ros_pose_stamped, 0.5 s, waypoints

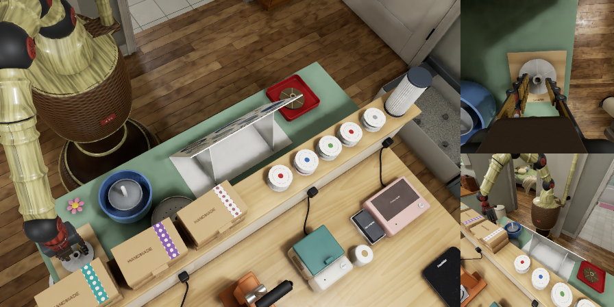R 565 -351 855, 1 0 -100, -12 -99 0, 40. Base. Camera 1018 -250 2114, -29 35 -89, 65 75 8
pose: {position: {x: 0.5648, y: -0.3507, z: 0.8548}, orientation: {x: -0.998, y: 0.059, z: -0.003, w: 0.002}}
gripper: {position: 0.0396}
base: {forward: 0.0000, left: 0.0000, turn_left: 0.000}

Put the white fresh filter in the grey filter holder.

pose: {position: {x: 0.5649, y: -0.3502, z: 0.8415}, orientation: {x: -0.998, y: 0.060, z: 0.001, w: 0.003}}
gripper: {position: 0.0000}
base: {forward: -0.0008, left: 0.0004, turn_left: 0.000}
